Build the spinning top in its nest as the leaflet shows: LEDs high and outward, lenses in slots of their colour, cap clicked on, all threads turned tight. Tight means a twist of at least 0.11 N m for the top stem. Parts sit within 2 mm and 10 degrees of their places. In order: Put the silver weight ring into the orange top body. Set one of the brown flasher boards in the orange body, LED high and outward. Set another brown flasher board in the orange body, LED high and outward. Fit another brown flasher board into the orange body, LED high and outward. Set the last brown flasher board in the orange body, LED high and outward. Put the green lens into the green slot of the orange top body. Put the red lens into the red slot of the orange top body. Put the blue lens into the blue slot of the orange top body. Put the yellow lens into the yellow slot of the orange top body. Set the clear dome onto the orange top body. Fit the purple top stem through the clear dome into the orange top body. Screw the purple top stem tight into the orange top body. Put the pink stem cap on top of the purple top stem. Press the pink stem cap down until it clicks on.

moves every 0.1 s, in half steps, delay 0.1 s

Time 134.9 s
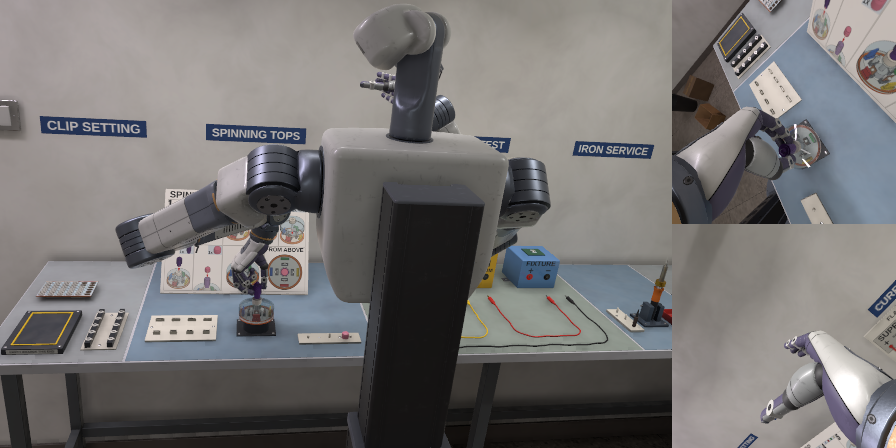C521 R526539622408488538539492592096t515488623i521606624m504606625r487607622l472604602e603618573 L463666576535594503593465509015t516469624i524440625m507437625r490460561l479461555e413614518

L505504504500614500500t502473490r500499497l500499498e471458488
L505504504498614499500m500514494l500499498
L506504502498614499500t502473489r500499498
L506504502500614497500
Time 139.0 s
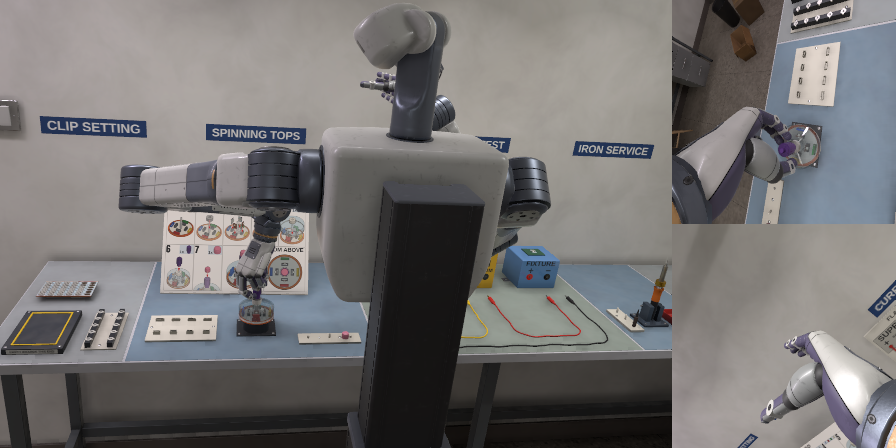C521 R526539622408488538539492592096t515488623i521606624m504606625r487607622l472604602e603618573 L463667576522593528557464574029t515475624i524431625m506431625r490459562l478460557e409593532

L504498498500402500500t500499500r500500502l500500501
L506500500501388498500r500500502l500500501e496510489
L506502500501386498500
L504500501500386500500r500501501
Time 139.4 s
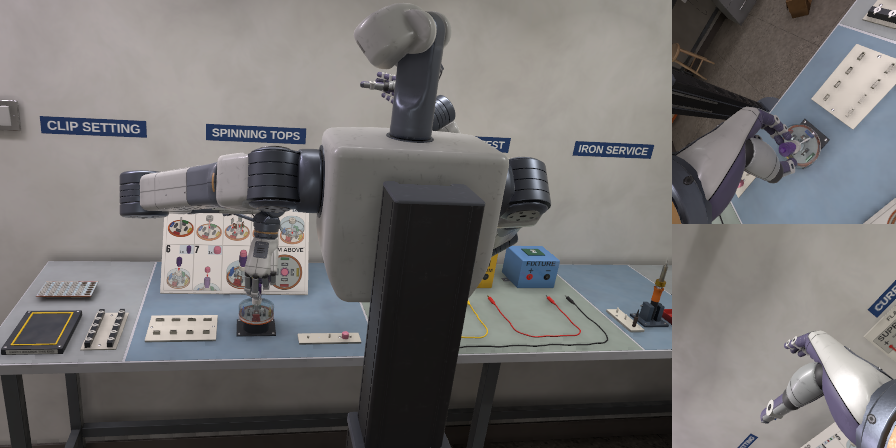C521 R526539622408488538539492592096t515488623i521606624m504606625r487607622l472604602e603618573 L463667576500593536502464593028t515475624i524431625m506431625r490459565l478460558e409595530

L504500501500386500500l501501501
L504500501500386500500
L503500503500386500500e486498474
L503500505500386500500
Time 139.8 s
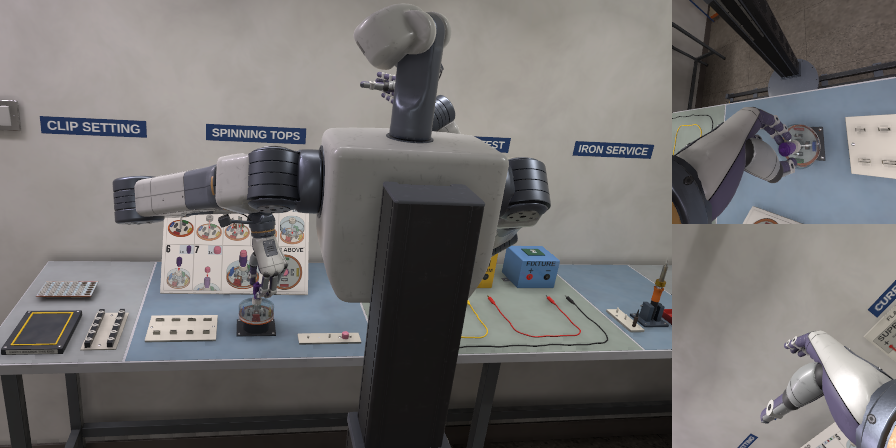C521 R526539622408488538539492592096t515488623i521606624m504606625r487607622l472604602e603618573 L463667576474593525433464565028t515474624i524431625m506431625r490460566l479461560e407597526

L502498507501386498500
L502500504501386498500
L499500504500386500500
L499500504500388500500
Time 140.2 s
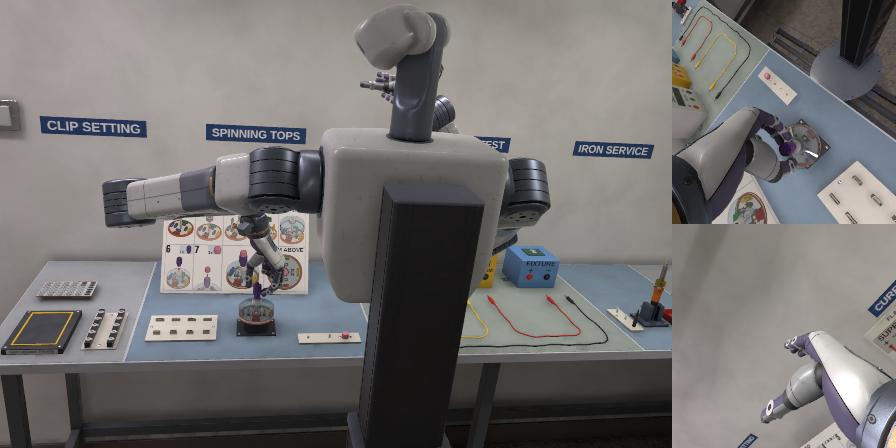C521 R526539622408488538539492592096t515488623i521606624m504606625r487607622l472604602e603618573 L463667576464593498407464496028t515474624i524431625m506431625r490460566l479461560e404597520

L498500506500386500500
L499500504500386500500e493500481
L497500503500386500500
L495500503500386500500
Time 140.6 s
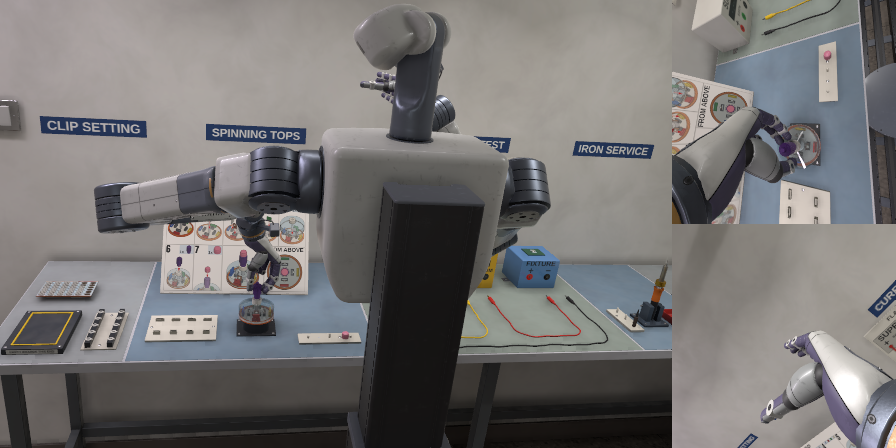C521 R526539622408488538539492592096t515488623i521606624m504606625r487607622l472604602e603618573 L463667576476593473439464430028t515474624i524431625m506431625r490460566l479461560e403597515

L495500503500384500500
L494500500500384500500
L496500499500386500500
L496500499500388500500e515524510
